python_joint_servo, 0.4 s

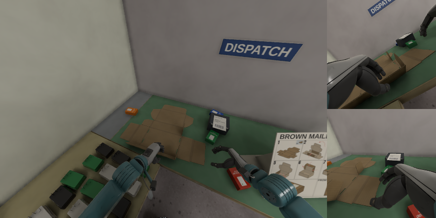R joints -7 43 -13 122 32 -36 65, 427 -202 74, 21 69 -70, 96 -29 0, 56, tips 15 12 124, 21 82 125, 4 82 125. L joints -5 13 -28 124 -6 -47 25, 411 64 60, 32 -28 -91, -91 19 -38, 24, tips 15 -26 124, 21 -66 125, 4 -65 125. Torso joints 318. Base. Camera 148 11 602, 75 10 -66, 13 -99 0
right.servo_j([-0.130, 0.751, -0.232, 2.121, 0.552, -0.630, 1.136])
right.gripper.move(0.056)
right.move_thumb(0.015, 0.012, 0.124)
right.move_index(0.021, 0.082, 0.125)
right.move_middle(0.004, 0.082, 0.125)
left.servo_j([-0.093, 0.230, -0.496, 2.159, -0.097, -0.828, 0.445])
left.gripper.move(0.024)
left.move_thumb(0.015, -0.026, 0.124)
left.move_index(0.021, -0.066, 0.125)
left.move_middle(0.004, -0.065, 0.125)
torso.move(0.318)
base.move(0.000, 0.000, 0.000)

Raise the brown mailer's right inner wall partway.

right.move_index(0.021, 0.083, 0.125)
left.servo_j([-0.058, 0.233, -0.508, 2.090, -0.101, -0.788, 0.470])
left.gripper.move(0.018)
left.move_thumb(0.015, -0.032, 0.123)
left.move_index(0.021, -0.063, 0.124)
left.move_middle(0.004, -0.063, 0.124)
